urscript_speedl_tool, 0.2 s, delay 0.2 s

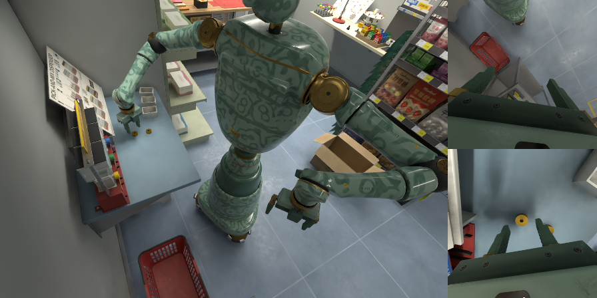R -388 868 818, 0 100 1, 54 0 84, 54. L 269 655 274, -1 100 0, 92 1 -39, 110. Base. Camera 1680, 8 77 63, 99 -10 0

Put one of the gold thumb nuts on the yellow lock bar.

speedl(in_tool([0.001, 0.001, 0.002, 0.00, 0.00, 0.00]), a=5) # right
rq_move(130) # right
speedl(in_tool([0.000, 0.000, 0.000, 0.00, 0.00, 0.00]), a=5) # left
rq_move(0) # left
set_base([0.000, 0.000, 0.00])
